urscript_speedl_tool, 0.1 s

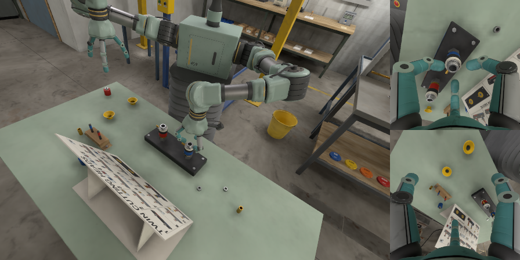R -311 375 733, 0 100 0, 96 0 -29, 142, tips 0 -82 147, 71 41 147, -71 41 147. L 62 558 476, 0 100 0, 41 0 -91, 44, tips 0 31 132, 25 -15 132, -26 -15 132. Base. Camera 685, 10 71 70, 99 -13 0

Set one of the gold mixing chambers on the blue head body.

speedl(in_tool([0.000, 0.000, 0.000, 0.00, 0.00, 0.00]), a=5) # right
rq_move(0) # right
set_thumb([0.000, 0.000, 0.000]) # right
set_index([0.000, 0.000, 0.000]) # right
set_middle([0.000, 0.000, 0.000]) # right
speedl(in_tool([0.071, 0.201, 0.033, 0.00, 0.00, 0.00]), a=5) # left
rq_move(171) # left
set_thumb([0.000, 0.000, 0.000]) # left
set_index([0.000, 0.000, 0.000]) # left
set_middle([0.000, 0.000, 0.000]) # left
set_base([0.000, 0.000, 0.00])
